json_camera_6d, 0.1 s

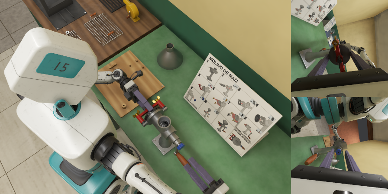R 176 270 1075, -60 -67 43, 19 -65 -73, 46. L 28 71 1211, 60 67 -42, -15 -43 -89, 90. Base. Camera 2096, -9 -47 -88
{"right": {"position": [0.176, 0.270, 1.075], "rotation": [-0.773, 0.357, -0.524, 0.195, -0.652, -0.733], "gripper": 0.046}, "left": {"position": [0.028, 0.071, 1.211], "rotation": [0.782, -0.604, 0.155, -0.151, -0.425, -0.892], "gripper": 0.090}, "base": [0.000, 0.000, 0.000]}

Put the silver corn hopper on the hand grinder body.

{"right": {"position": [0.177, 0.277, 1.067], "rotation": [-0.770, 0.361, -0.526, 0.196, -0.650, -0.734], "gripper": 0.045}, "left": {"position": [0.028, 0.071, 1.211], "rotation": [0.781, -0.605, 0.154, -0.153, -0.425, -0.892], "gripper": 0.080}, "base": [0.000, 0.000, 0.000]}
